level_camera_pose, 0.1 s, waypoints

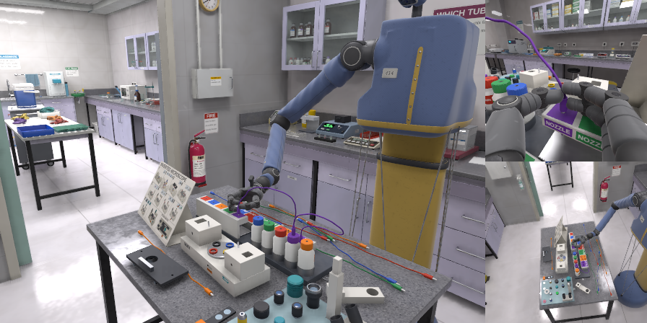R -25 546 1263, -43 5 -90, -90 5 44, 0, tips 0 -16 159, 15 2 159, -15 11 162. Base. Camera 690, 0 27 96, 100 1 0
R494636566457505410410505544000t500500500i500500500m500500500 B500500500

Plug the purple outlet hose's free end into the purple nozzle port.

R494639566457505410410504543000t500513492i500492495m500485492
